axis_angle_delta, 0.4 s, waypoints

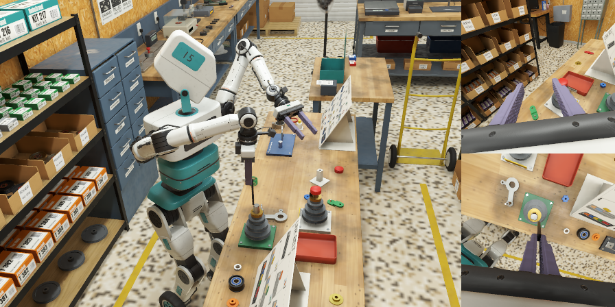R 515 -117 295, -2 -2 -100, 64 -77 0, 6. L 519 265 326, 88 -23 -42, -25 -97 0, 60. Base. Camera 1400 -1097 1203, -60 61 -51, 74 67 -7

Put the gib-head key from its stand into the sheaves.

right position: -1.4 1.6 -0.8; rotation: -0.01 -0.02 -1.00 9.7; gripper: 0.0
left position: 0.0 0.0 0.0; rotation: 0.01 -0.04 -1.00 0.5
